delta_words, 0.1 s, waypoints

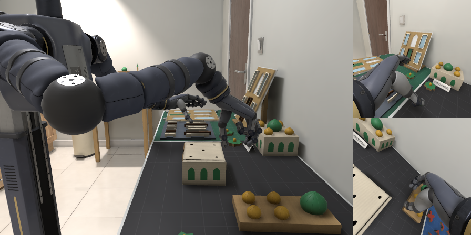R 156 231 647, -1 100 0, 99 1 13, 46, tips 15 16 124, 23 77 126, 7 77 125, -10 41 66, -21 39 59. L 86 239 1052, 79 58 -18, -48 41 -78, 96, tips 15 20 118, 21 -114 119, 4 -115 121, -13 -115 117, -29 -113 96. Base. Camera 378, 0 24 97, 100 2 0

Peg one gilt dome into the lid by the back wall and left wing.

R right 6 down 24 near 44 ccw 16 open 1t500500500i500500500m500499500r500500499l500500499 L near 1 cw 1t500500500i500499499m500500500r500500500l501500500 B500500500
